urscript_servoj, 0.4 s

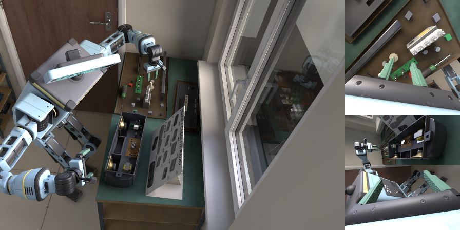R joints 109 89 -67 110 149 -80 -3, 393 -327 233, -5 85 -52, 37 -47 -80, 108. L joints 117 87 -72 123 -83 101 2, 382 429 148, 0 -1 -100, -56 -83 0, 44. Torso joints 337. Base. Camera 877 -946 1461, -15 65 -75, 92 36 13
servoj([1.8945, 1.5585, -1.1770, 1.9185, 2.5971, -1.3940, -0.0548]) # right
rq_move(4) # right
servoj([2.0333, 1.5229, -1.2508, 2.1391, -1.4471, 1.7585, 0.0294]) # left
rq_move(153) # left
set_torso([0.337])
set_base([0.000, 0.000, 0.0000])

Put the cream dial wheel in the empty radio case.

servoj([1.9035, 1.5582, -1.1678, 1.9188, 2.5988, -1.4007, -0.0432]) # right
servoj([2.0058, 1.6513, -1.3201, 2.0761, -1.4939, 1.6746, -0.0874]) # left
set_torso([0.332])
